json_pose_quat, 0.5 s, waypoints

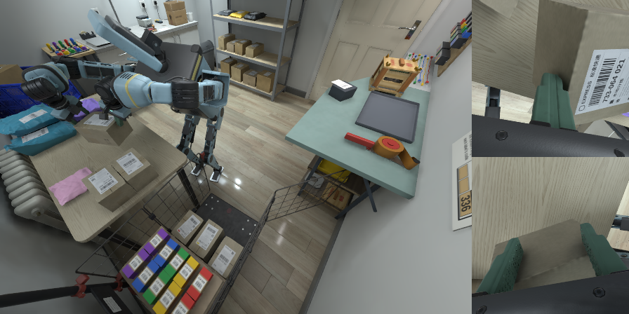R 488 -284 973, -26 -9 -96, -95 -15 27, 65. L 449 -89 981, 1 -39 -92, 7 -92 39, 0. Base. Camera 842 672 1490, -59 -24 -77, -36 93 -2
{"right": {"position": [0.488, -0.284, 0.973], "rotation": [0.120, 0.755, -0.641, -0.069], "gripper": 0.065}, "left": {"position": [0.449, -0.089, 0.981], "rotation": [0.200, 0.979, 0.036, -0.001], "gripper": 0.000}, "base": [0.000, 0.000, 0.000]}

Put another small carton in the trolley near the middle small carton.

{"right": {"position": [0.479, -0.310, 0.973], "rotation": [0.122, 0.772, -0.621, -0.065]}, "left": {"position": [0.428, -0.126, 0.985], "rotation": [0.217, 0.974, 0.063, 0.007]}}
